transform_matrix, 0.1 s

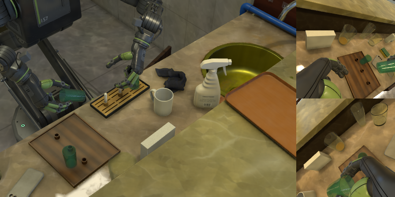R 526 -261 230, 27 84 -46, 66 -51 -55, 35, tips 16 19 124, 24 69 125, 7 70 125, -10 43 56, -22 42 51. L 537 -67 204, -47 -72 -51, -87 27 41, 63, tips 15 -8 125, 24 -86 125, 7 -86 125, -10 -41 65, -22 -39 60. Base. Camera 1336 -747 1153, -48 51 -71, 71 70 2
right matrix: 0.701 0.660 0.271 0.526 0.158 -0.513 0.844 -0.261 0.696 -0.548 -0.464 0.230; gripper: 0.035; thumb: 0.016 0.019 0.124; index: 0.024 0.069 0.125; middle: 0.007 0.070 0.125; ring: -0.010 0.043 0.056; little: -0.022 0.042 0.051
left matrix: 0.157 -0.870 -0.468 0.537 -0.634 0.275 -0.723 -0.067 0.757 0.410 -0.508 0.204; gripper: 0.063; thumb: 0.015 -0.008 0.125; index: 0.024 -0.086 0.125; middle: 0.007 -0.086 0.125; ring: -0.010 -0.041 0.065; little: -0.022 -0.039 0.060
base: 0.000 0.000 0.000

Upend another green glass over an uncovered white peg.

right matrix: 0.688 0.653 0.317 0.526 0.027 -0.460 0.887 -0.253 0.725 -0.602 -0.335 0.234; gripper: 0.020; thumb: 0.017 0.040 0.119; index: 0.023 0.059 0.123; middle: 0.006 0.059 0.122
left matrix: 0.271 -0.837 -0.475 0.545 -0.529 0.283 -0.800 -0.088 0.804 0.468 -0.366 0.216; gripper: 0.064; thumb: 0.015 -0.007 0.125; little: -0.021 -0.039 0.059
